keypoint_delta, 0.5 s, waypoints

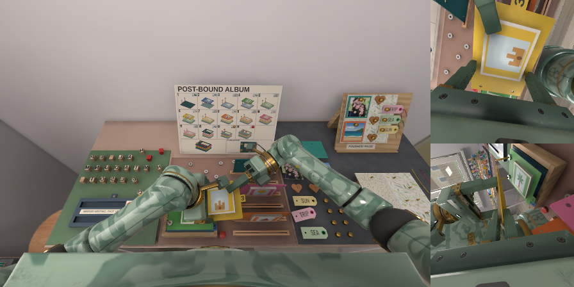R 49 522 203, -81 34 -48, 29 94 17, 9. L -20 540 171, 30 94 17, 6 16 -99, 94. Base. Head 0 54. Camera 1473, 0 81 58, 100 0 0

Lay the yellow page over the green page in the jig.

R500500500503508502497492499 L500500500498493537502505463 B500500500 E501500
